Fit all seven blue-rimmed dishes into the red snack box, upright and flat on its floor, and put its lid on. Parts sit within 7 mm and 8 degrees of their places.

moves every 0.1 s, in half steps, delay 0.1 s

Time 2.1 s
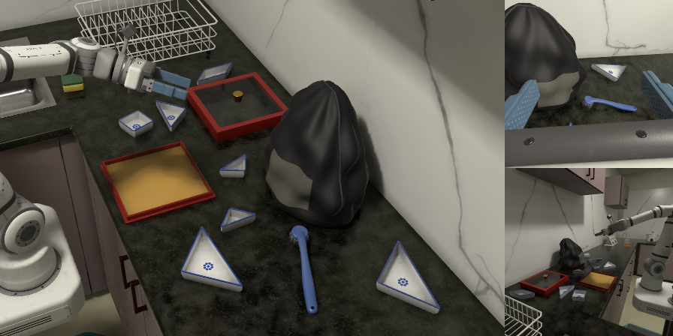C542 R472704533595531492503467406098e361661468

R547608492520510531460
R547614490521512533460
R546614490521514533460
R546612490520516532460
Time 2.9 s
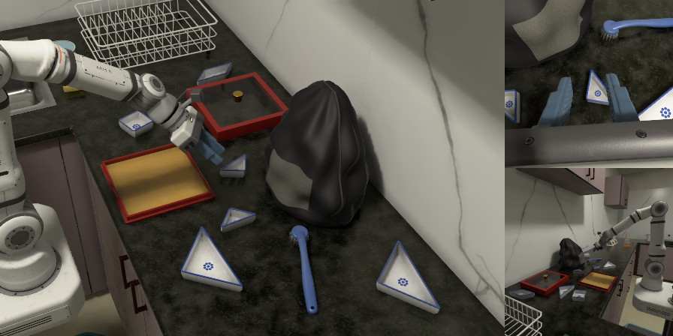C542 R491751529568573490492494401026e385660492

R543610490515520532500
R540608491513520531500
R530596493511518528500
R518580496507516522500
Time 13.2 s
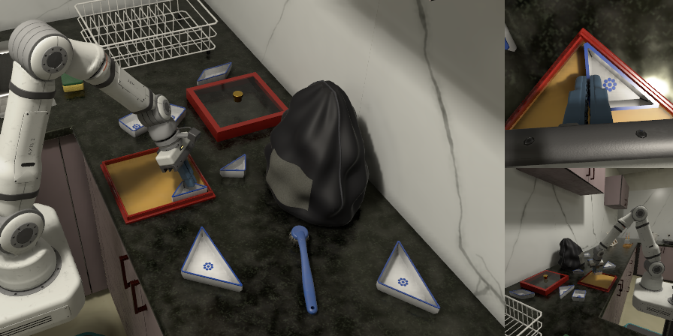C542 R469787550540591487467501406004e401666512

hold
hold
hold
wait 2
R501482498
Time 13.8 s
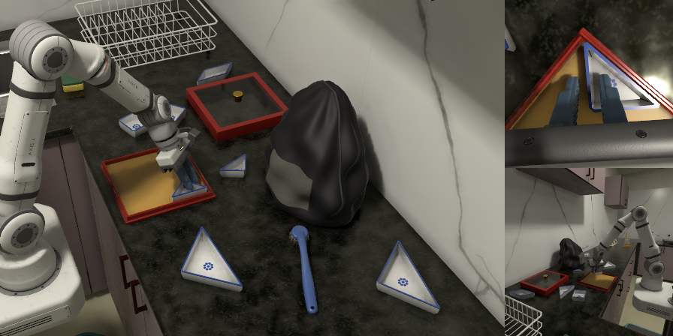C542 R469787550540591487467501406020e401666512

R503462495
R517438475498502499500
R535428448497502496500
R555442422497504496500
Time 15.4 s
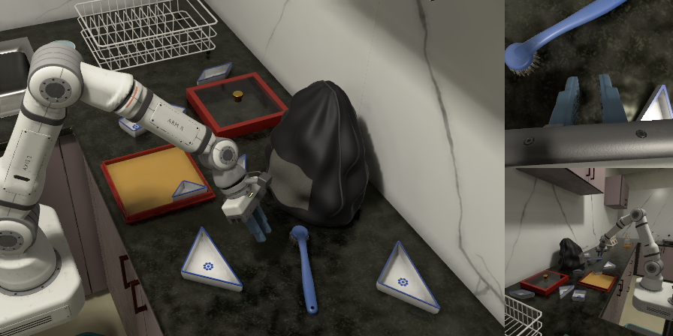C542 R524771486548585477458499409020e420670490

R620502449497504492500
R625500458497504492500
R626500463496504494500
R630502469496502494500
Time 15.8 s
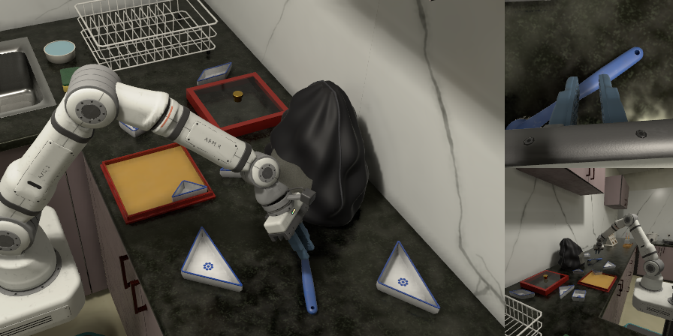C542 R546771477551582474456499410020e437681487

R629504471497502492500
R625502474497504492500
R620502476496504494500
R611510480496502494500
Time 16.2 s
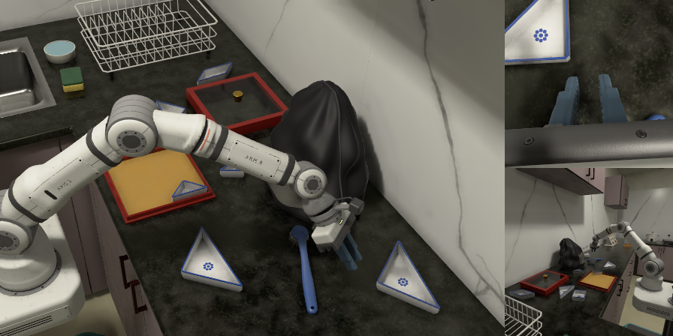C542 R575771470553580471454499411020e455699486

R597520482498502495500
R577534485498502495500
R556546490498502495500
R530544497
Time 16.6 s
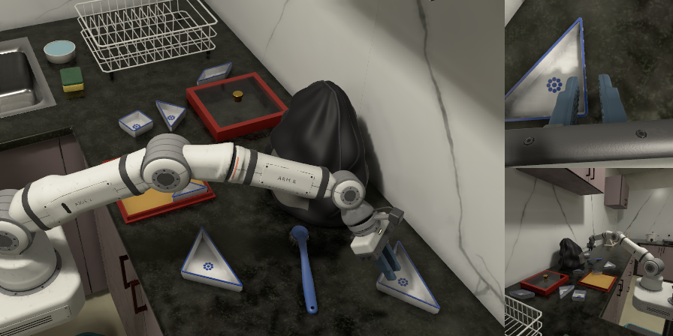C542 R590776467555578469452499412020e467720484

R511532501500500496500
R500514500
R500506500
hold
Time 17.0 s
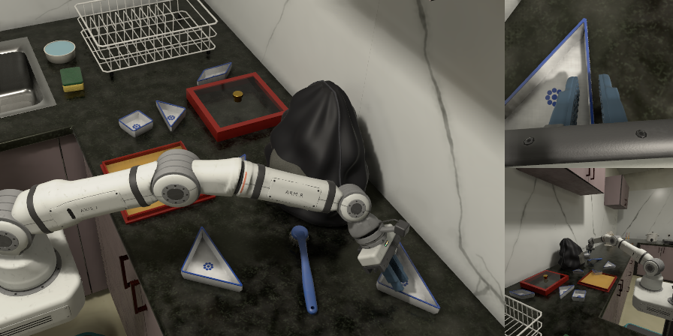C542 R593782466556577469452500412020e468723484

hold
R499508502
R499518502
R500526500
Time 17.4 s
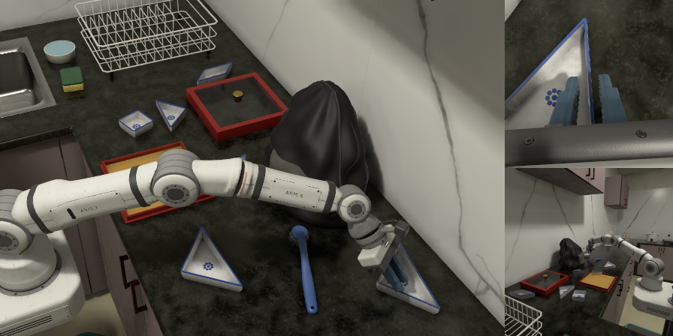C542 R593783466556577469452500412020e468723485

R500526500
R498520499
R500512500498500499500
R500504500
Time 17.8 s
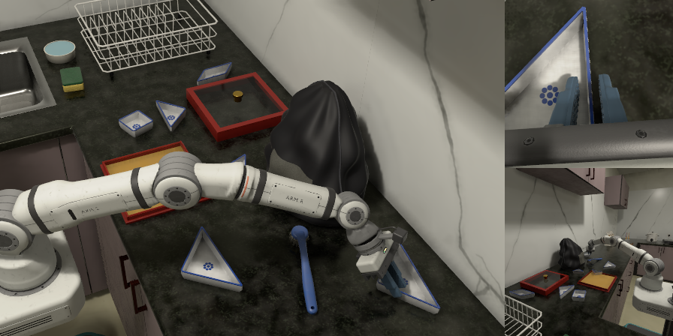C542 R593788466556577469452500412020e469725485

hold
hold
R500500500500500500480
R500500500
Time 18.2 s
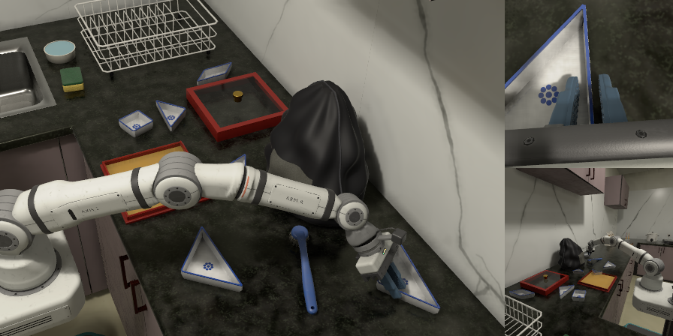C542 R593788466557576469452499412020e469725485

hold
hold
hold
hold
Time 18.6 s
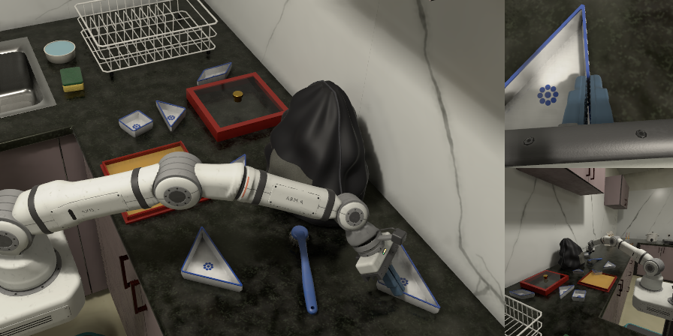C542 R593788466557576469452499412003e469725485

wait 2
R500482500
R496460500
R482428500
R462410499
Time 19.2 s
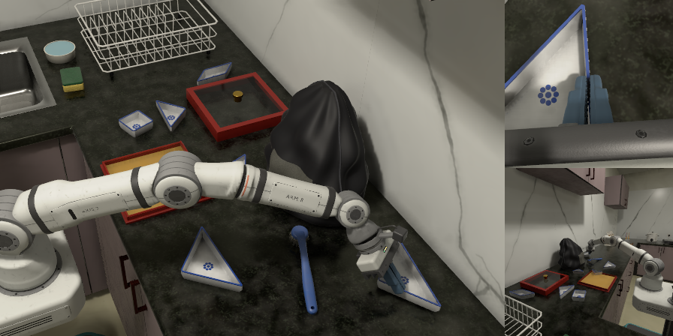C542 R592781466556576468452499412003e467720485

R437418497503498499500
R415442495
R400464494500498500500
R390474496499498502500
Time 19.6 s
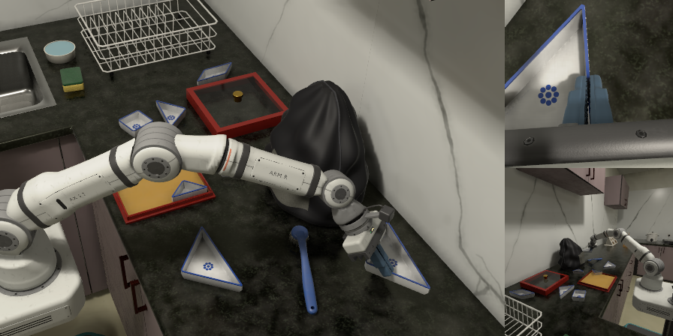C542 R576768466557576470454500411003e453697484

R381486496500496500500
R375492495
R371496493502498501500
R371498493501498503500
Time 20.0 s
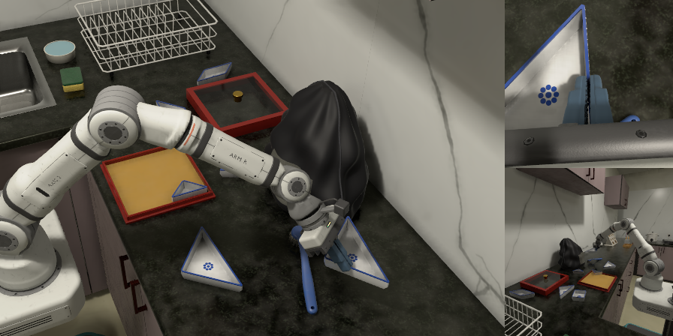C542 R550766465558576471456500410003e434678483

R371500493
R372500496500498500500
R374500501
R372500509502498501500
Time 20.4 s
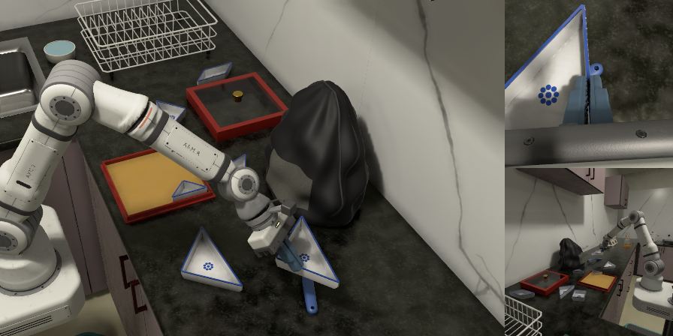C542 R527766464559576472457499410003e414667483

R376500523502496501500
R380498538
R388500558499498502500
R399500575499498502500
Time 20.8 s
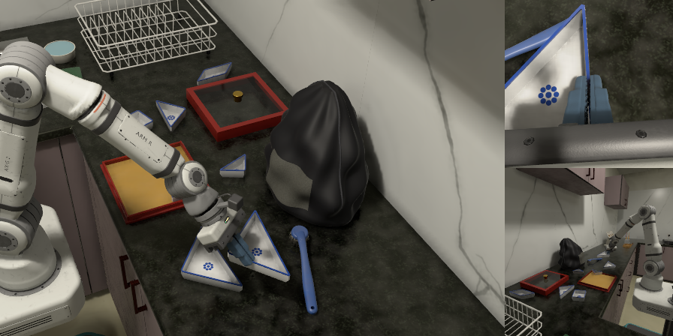C542 R501766469559576474459500409003e394661485

R415500589
R426500602502496501500
R440500611
R449500618500496500500
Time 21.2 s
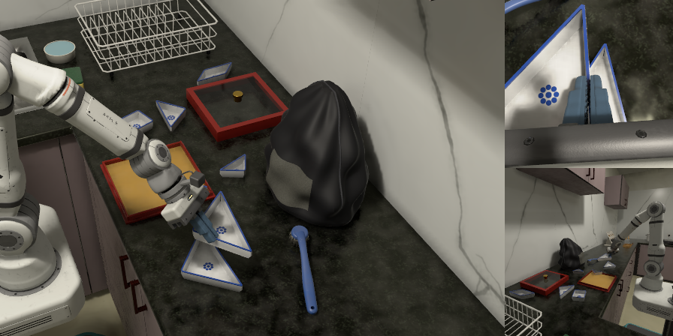C542 R482766491559577475462500408003e381659487

R455500621
R456498621
R458498622503496499500
R459500625
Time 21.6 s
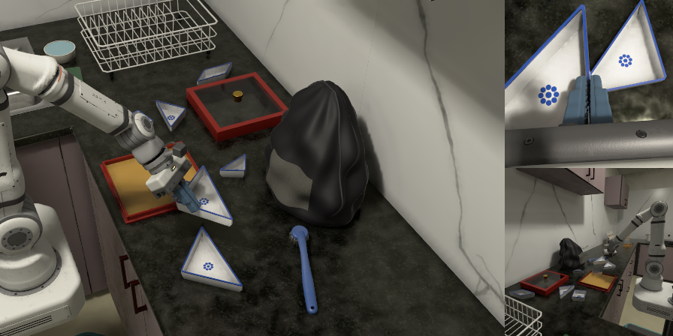C542 R473766513560576475463499407003e381659490

R457500624502496501500
R457500624
R458504622500496500500
R460514619
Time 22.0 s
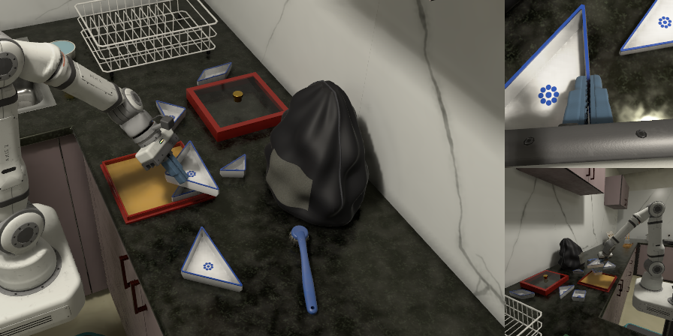C542 R463767540560577477465499406003e385660499

R467532596
R477548567502498501500
R488546537
R495532515
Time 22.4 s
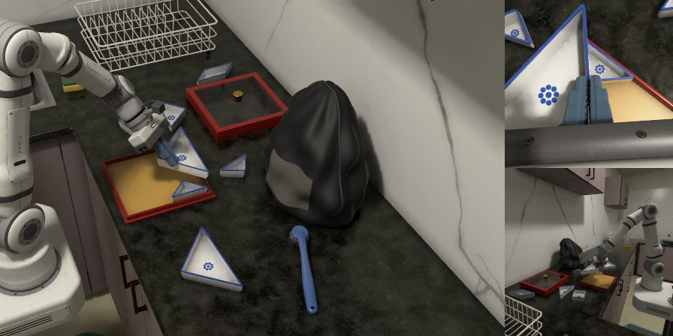C542 R457775555560577478467499406003e390664512

R499516502
hold
hold
hold
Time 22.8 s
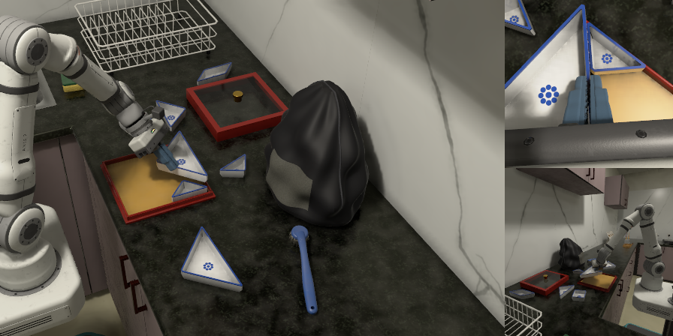C542 R457777555560577479467500406003e391664513

R499502502501498498500
R501508503504498497500
R501514503
R500516500
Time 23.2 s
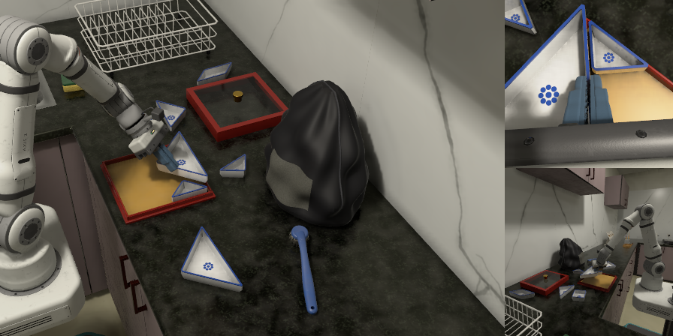C542 R457780556561577480468501405003e391665514

R500518500
R500520500
R500520500
R500518500
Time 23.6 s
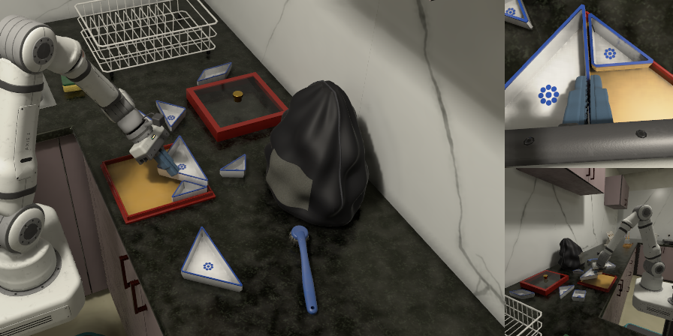C542 R457784556561577480468501405003e393666517

R500514500
R500512500
R500508500
R498504499
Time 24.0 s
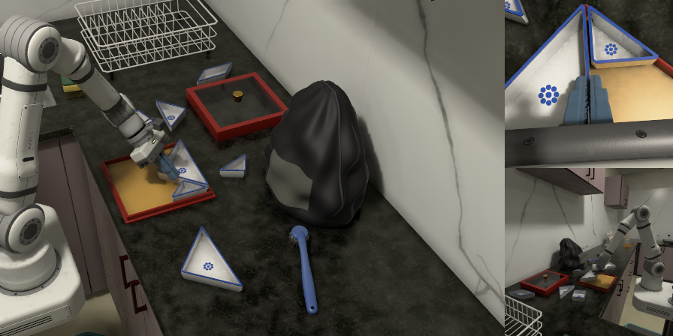C542 R458786556561577480468501405003e394667519

hold
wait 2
R500500500500500500517
hold
hold
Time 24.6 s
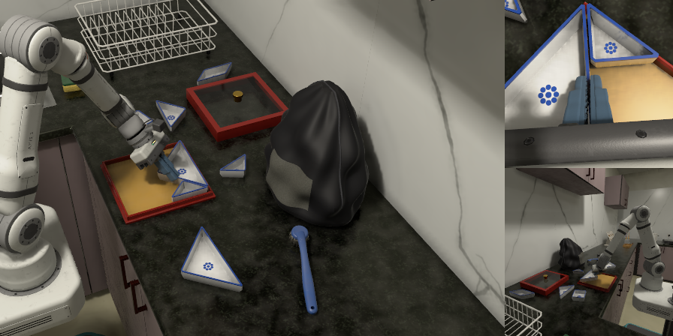C542 R457787556561577480468501405011e394667520

hold
hold
hold
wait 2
R500484500
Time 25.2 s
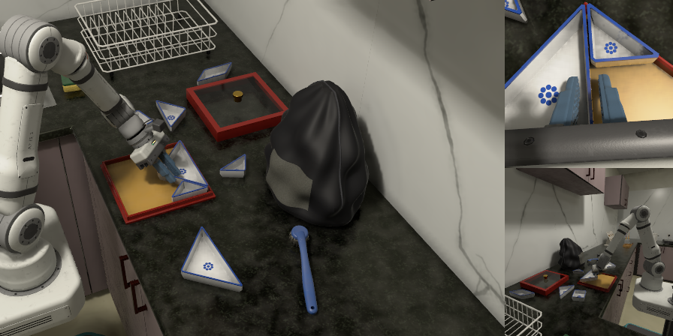C542 R457787556561577480468501405020e394667520

R499466506502500501500
R494446526513506509500
R489438553527514518500
R483448583537522525500
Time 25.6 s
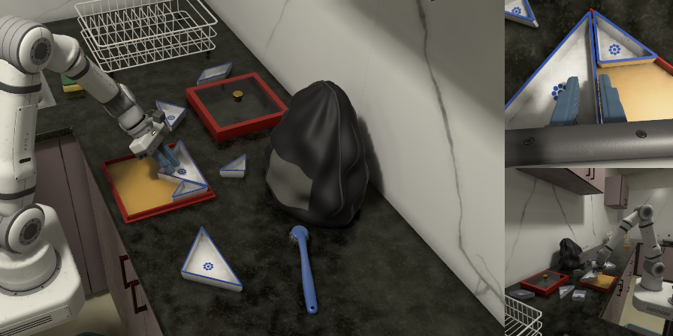C542 R456775563553584487461510408020e391664513

R477470607541524530500
R475488620539526533500
R475496620538526535500
R474502622536528536500
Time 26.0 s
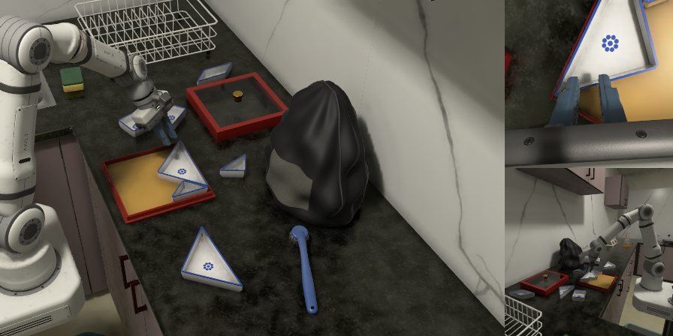C542 R450773587531595504441522422020e393666517

R474502622535528538500
R474502622532528539500
R475502620531528540500
R473508619528530541500
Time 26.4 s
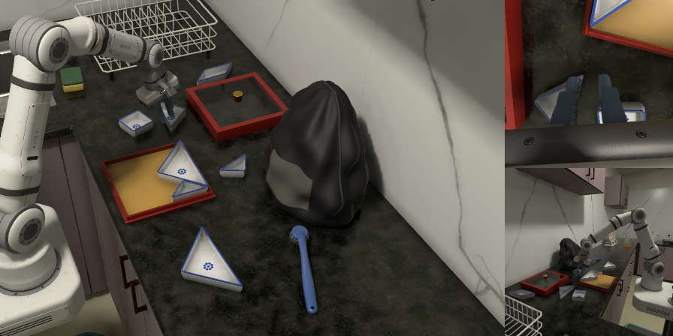C542 R445773612506597522421518441020e399671527

R475516615526528542500
R479534590523524539500
R485546560519520534500
R492544529512514524500
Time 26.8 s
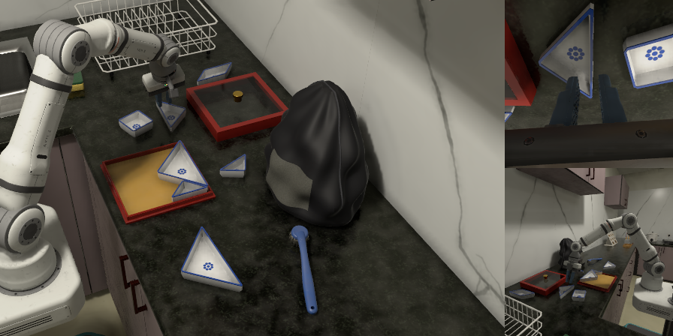C542 R441779629486592536410503457020e406680538

R495532511506510514500
R497518501504504506500
hold
hold
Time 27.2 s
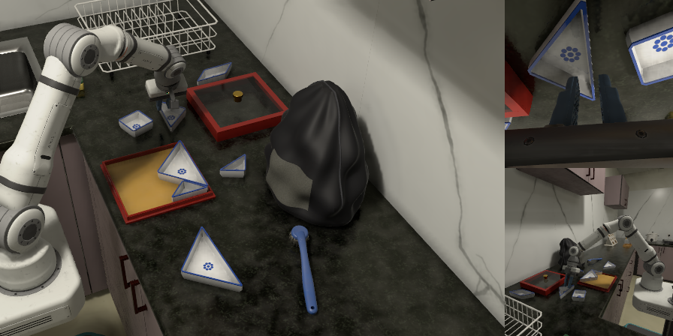C542 R441783630483591538409501459020e409682539

hold
R496508498
R495518497
R496526500
R497528501
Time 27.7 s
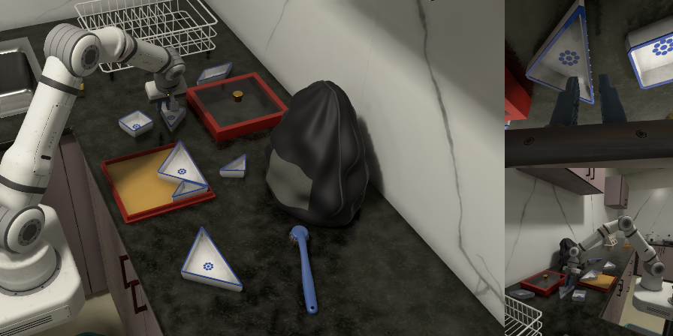C542 R440786630483591538409501459020e409683540

R498524499
R498514499
R500504500
hold
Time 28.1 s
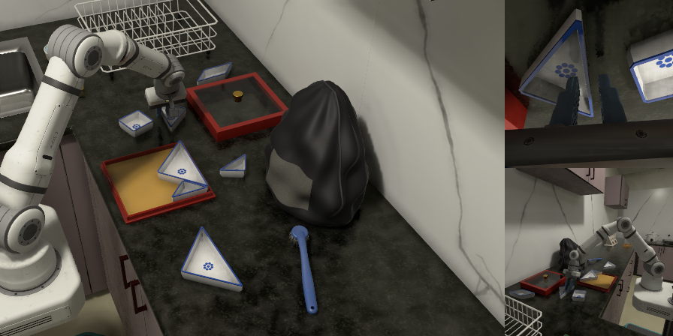C542 R440789630483591538409500459020e409684542

R500500500501500503480
hold
R501500498500500500500
hold
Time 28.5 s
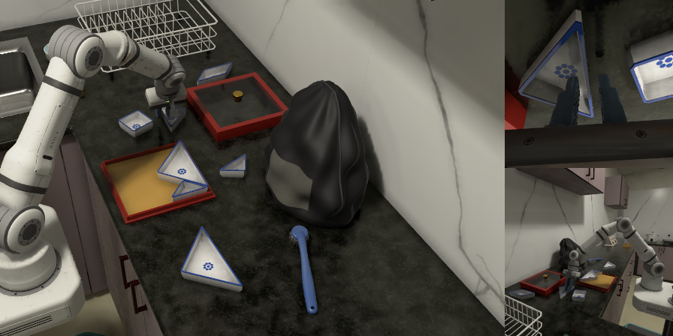C542 R440789630482591539409500459008e410684542

hold
hold
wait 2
R500482500
R500464500500504500500
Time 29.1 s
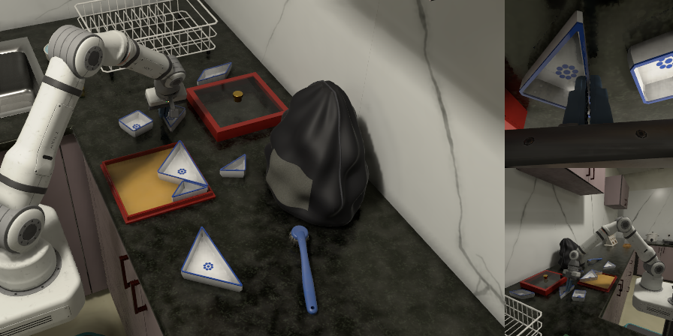C542 R440788630483591538409500459003e409684541

R502440492500520500500
R501426480500540500500
R501426458500552500500
R500438437500558500500
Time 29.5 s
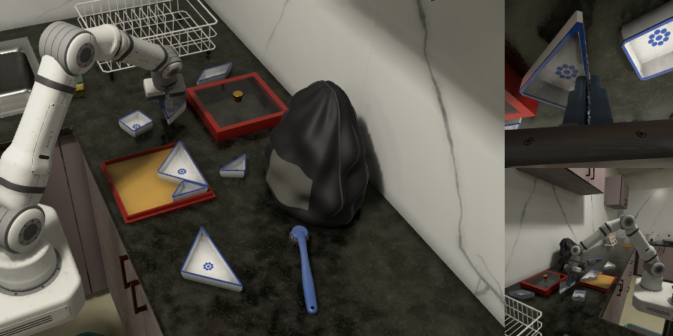C542 R440777627490591541403500477003e403675532

R501458422498560499500
R500470415498562499500
R500480411498562499500
R499488410500560500500
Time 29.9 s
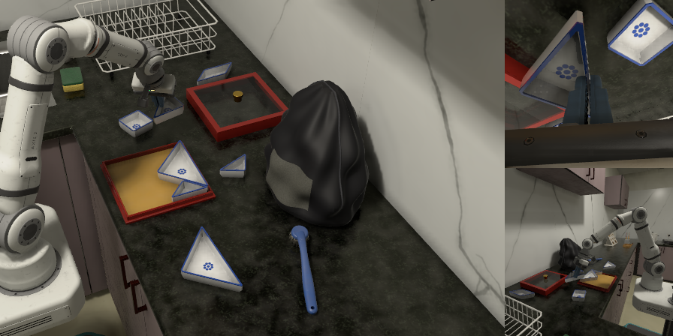C542 R441768608511591541403500526003e394666517

R498494411500558500500
R499496414498556499500
R499498414498556499500
R499500414498556499500
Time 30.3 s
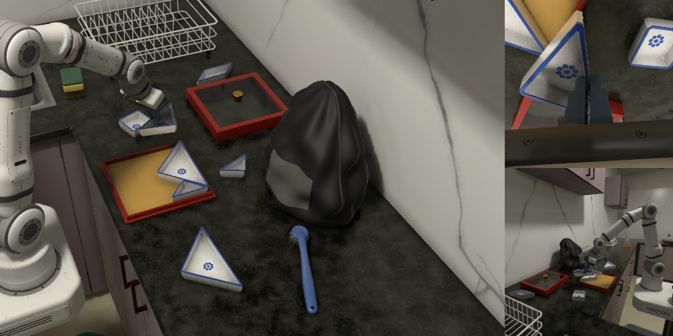C542 R440767590526590533422500562003e386661505

R498500411498558499500
R496500406497560501500
R496500402500560500500
R496500402500562500500
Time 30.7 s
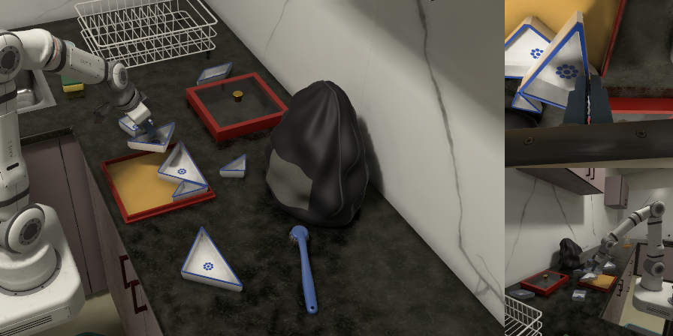C542 R440767573536591522449500586003e380659494

R496500402498562499500
R495502403497562501500
R494512405497562501500
R493524411498562499500
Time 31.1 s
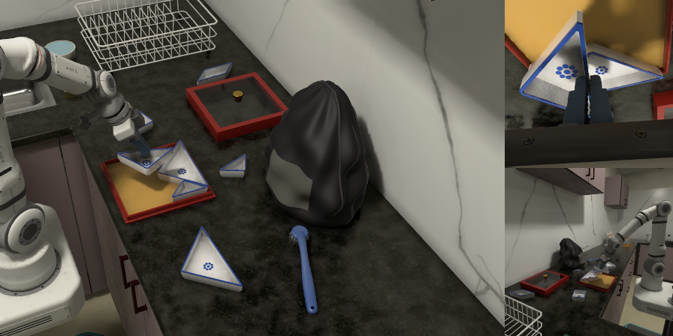C542 R439768551542591502496500600003e375659487

R496538433498554499500
R497544458500544500500
R498538481500532500500
R497526492500520500500
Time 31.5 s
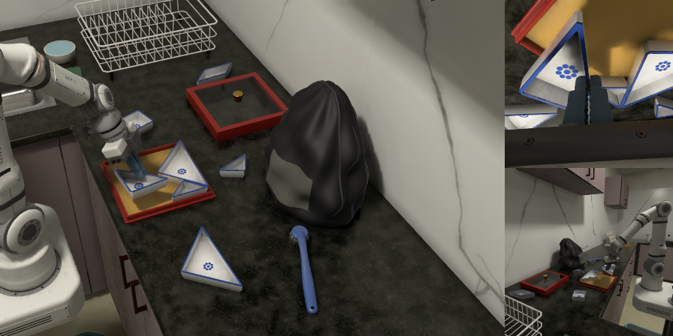C542 R438776541541591488529500596003e378659491

R498512499
R500504500499502502500
hold
R500498500
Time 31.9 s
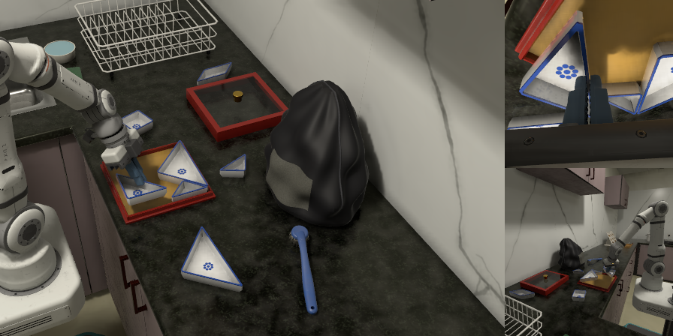C542 R438778540540591486533500595003e380659493

hold
R497502501501500498500
R497508501
R497514501
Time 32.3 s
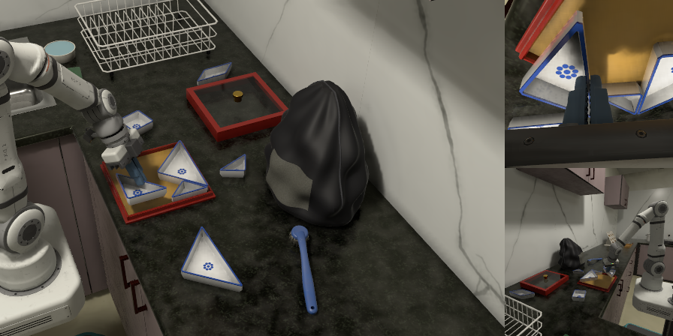C542 R438779541540591487533500595003e380659493

R500518500
R500520500
R500520500
R500520500
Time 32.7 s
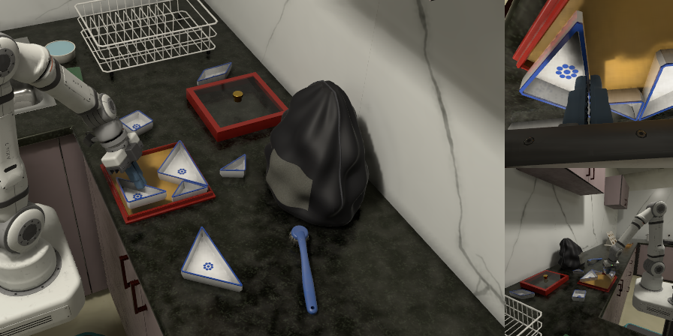C542 R438782541540591487533500595003e382660497

R500520500
R500516500
R498512499
R499508497
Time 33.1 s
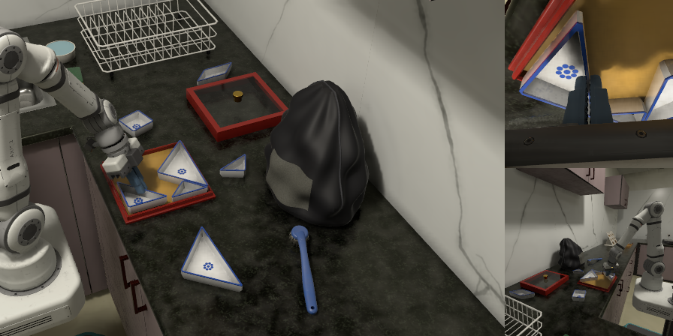C542 R438786541540591487533500595003e384660500

R500504500
hold
R500500500
R500500500
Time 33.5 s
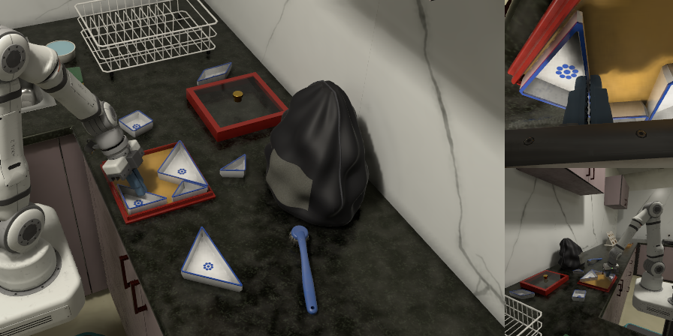C542 R438787541540591487533500595003e384660501

hold
R500500500500500500517
hold
hold
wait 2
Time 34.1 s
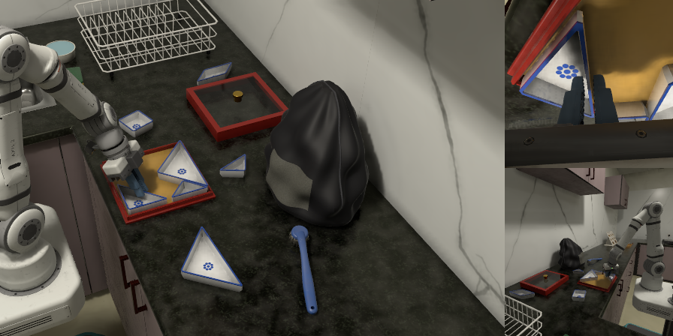C542 R438787541540591487533500595018e384660501

hold
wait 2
R500484500
R499464506502502501500
R492444525507506508500
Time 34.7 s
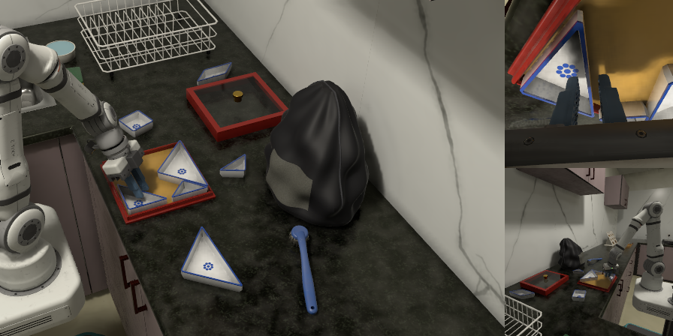C542 R438784541540591487533499594020e382660498

R484436550514510516500
R475448581520512523500
R468468603522514527500
R465486617522516531500
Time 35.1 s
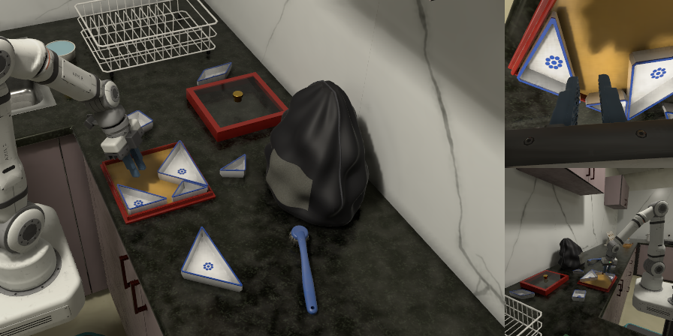C542 R433773556525597496541493591020e381659496

R464496621522516531500
R464500621522518531500
R464502621520518531500
R464502621520516532500
